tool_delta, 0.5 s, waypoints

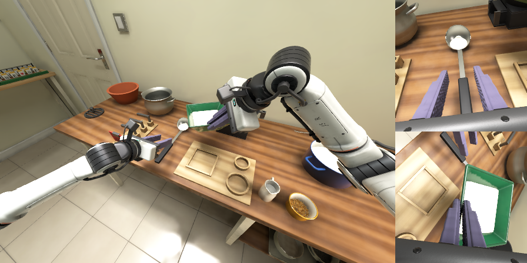R 48 282 345, -39 80 45, -13 -53 84, 6. L -147 410 403, 34 53 77, 92 0 -40, 46. Base. Head 0 42. Camera 489, 0 67 74, 100 0 0

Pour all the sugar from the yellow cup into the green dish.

R500501497498500499495 L501501500 B500500438
